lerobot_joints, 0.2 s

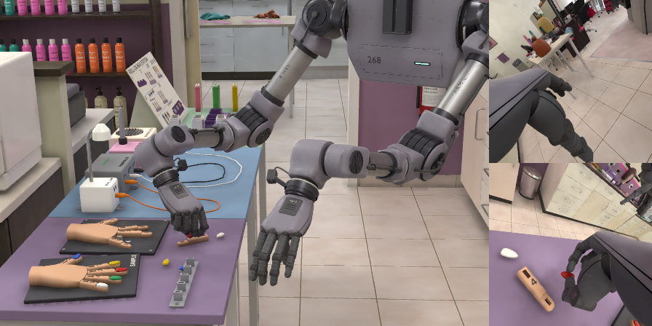R joints 14 29 86 66 -93 -77, 460 -357 37, 0 1 -100, 18 98 1, 1, tips 15 34 109, 22 56 110, 5 44 66, -12 41 59, -27 39 53. L joints 33 -17 73 159 63 -168, 675 18 139, 14 -4 -99, -99 -11 -14, 96, tips 15 12 123, 26 -105 124, 5 -106 125, -16 -106 122, -40 -102 103. Torso joints 498. Base. Camera 1730 704 739, -78 -55 -30, -57 82 -2
{"right_j1.pos": 14.0, "right_j2.pos": 29.3, "right_j3.pos": 86.2, "right_j4.pos": 66.2, "right_j5.pos": -93.2, "right_j6.pos": -76.6, "right_grip.pos": 1, "right_thumb_x.pos": 15.1, "right_thumb_y.pos": 33.8, "right_thumb_z.pos": 108.7, "right_index_x.pos": 21.7, "right_index_y.pos": 56.3, "right_index_z.pos": 110.2, "right_middle_x.pos": 5.0, "right_middle_y.pos": 43.7, "right_middle_z.pos": 66.2, "right_ring_x.pos": -11.6, "right_ring_y.pos": 41.3, "right_ring_z.pos": 59.1, "right_little_x.pos": -27.4, "right_little_y.pos": 38.6, "right_little_z.pos": 53.5, "left_j1.pos": 33.0, "left_j2.pos": -16.6, "left_j3.pos": 73.4, "left_j4.pos": 159.4, "left_j5.pos": 62.6, "left_j6.pos": -167.6, "left_grip.pos": 100, "left_thumb_x.pos": 15.0, "left_thumb_y.pos": 12.0, "left_thumb_z.pos": 123.1, "left_index_x.pos": 25.9, "left_index_y.pos": -105.5, "left_index_z.pos": 124.4, "left_middle_x.pos": 5.0, "left_middle_y.pos": -106.2, "left_middle_z.pos": 125.3, "left_ring_x.pos": -16.1, "left_ring_y.pos": -106.3, "left_ring_z.pos": 121.7, "left_little_x.pos": -39.7, "left_little_y.pos": -102.0, "left_little_z.pos": 103.2, "t1.pos": 498.2, "forward.pos": 0.0, "left.pos": 0.0, "turn_left.pos": 0.0}

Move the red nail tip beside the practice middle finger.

{"right_j1.pos": 10.2, "right_j2.pos": 35.7, "right_j3.pos": 87.5, "right_j4.pos": 69.8, "right_j5.pos": -82.4, "right_j6.pos": -65.8, "right_grip.pos": 0, "right_thumb_x.pos": 17.1, "right_thumb_y.pos": 46.4, "right_thumb_z.pos": 102.7, "right_index_x.pos": 20.7, "right_index_y.pos": 43.8, "right_index_z.pos": 102.7, "right_middle_x.pos": 5.0, "right_middle_y.pos": 44.7, "right_middle_z.pos": 64.8, "right_ring_x.pos": -11.6, "right_ring_y.pos": 42.3, "right_ring_z.pos": 57.6, "right_little_x.pos": -27.2, "right_little_y.pos": 39.1, "right_little_z.pos": 52.9, "left_j1.pos": 32.9, "left_j2.pos": -16.7, "left_j3.pos": 73.5, "left_j4.pos": 159.3, "left_j5.pos": 62.6, "left_j6.pos": -167.6, "left_grip.pos": 100, "left_thumb_x.pos": 15.0, "left_thumb_y.pos": 11.9, "left_thumb_z.pos": 123.1, "left_index_x.pos": 25.9, "left_index_y.pos": -105.4, "left_index_z.pos": 124.4, "left_middle_x.pos": 5.0, "left_middle_y.pos": -106.2, "left_middle_z.pos": 125.3, "left_ring_x.pos": -16.1, "left_ring_y.pos": -106.3, "left_ring_z.pos": 121.7, "left_little_x.pos": -39.7, "left_little_y.pos": -102.0, "left_little_z.pos": 103.2, "t1.pos": 498.2, "forward.pos": 0.1, "left.pos": 0.0, "turn_left.pos": 0.0}
